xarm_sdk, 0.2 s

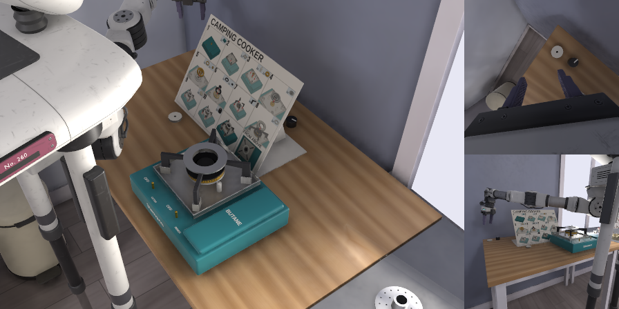R 902 363 168, 16 13 -98, 57 -82 -1, 63. Base. Camera -224 -801 1089, 54 47 -70, 66 -75 -1
arm.set_servo_cartesian([902.3, 362.5, 167.6, -179.4, -11.8, 34.8])
arm.set_gripper_position(485)
base.move(0.0, 0.0, 0.0)

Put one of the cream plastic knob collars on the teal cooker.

arm.set_servo_cartesian([901.2, 362.6, 168.9, -179.4, -11.9, 34.8])
base.move(36.6, 20.5, -2.0)
